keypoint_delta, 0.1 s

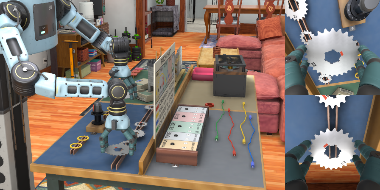R -90 608 1351, 0 100 0, 97 0 -23, 87, tips 19 -51 131, 19 52 131, -19 52 131, -19 -52 131. L -95 520 1737, 1 100 0, -89 1 46, 105, tips 19 60 132, 19 -61 132, -19 -61 132, -19 61 132. Base. Camera 1482, 0 29 96, 100 1 0

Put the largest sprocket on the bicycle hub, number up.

R500500500514499496485499502t499513501i500477501m500477501r500521501 L436493464518500504479502495t500487503i500522504m500522504r500478503 B500500500
